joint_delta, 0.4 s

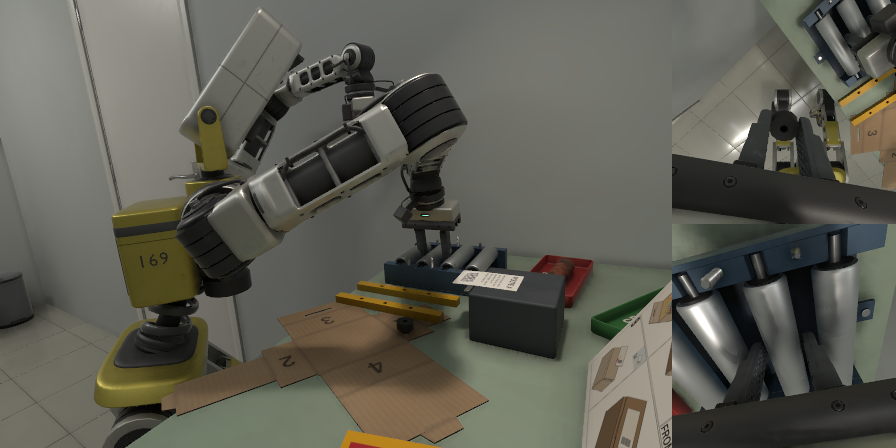R joints 118 22 -116 97 -71 63 28, 468 -44 43, 16 13 -98, -64 77 0, 38. L joints 148 25 -115 87 -39 98 40, 381 111 270, 0 0 -100, -24 -97 0, 26. Torso joints 240. Base. Camera 80 -738 301, 24 95 -21, 96 -26 -9

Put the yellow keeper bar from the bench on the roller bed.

R532524543500545568383497 L500500500500500500500497 B500500500
